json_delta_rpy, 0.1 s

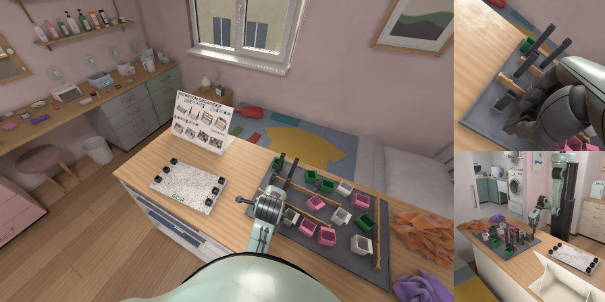R 481 -6 140, 1 0 -100, 98 -18 1, 15, tips 20 38 149, 31 73 149, 8 72 150, -13 50 70. Base. Camera 103 28 844, 64 24 -73, 35 -94 0

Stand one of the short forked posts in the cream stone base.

{"arm": {"position": {"x": -2.7, "y": 22.8, "z": 1.7}, "rotation": {"roll": 0.0, "pitch": 0.1, "yaw": 0.8}, "grip": 0.00}}
